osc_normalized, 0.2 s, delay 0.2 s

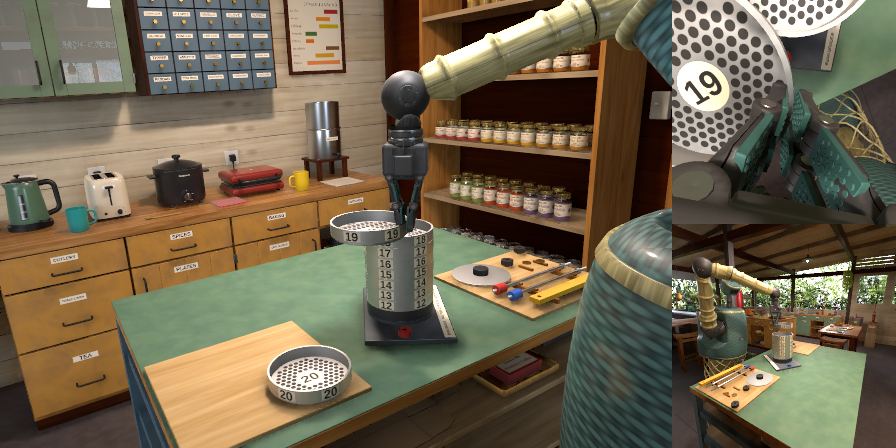R 583 4 270, 1 1 -100, -71 -71 -1, 6. Camera -139 583 529, 83 -49 -27, -52 -85 -6

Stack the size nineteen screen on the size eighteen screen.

[0.133, -0.245, -0.002, 0.000, 0.000, 0.000, 1.00]
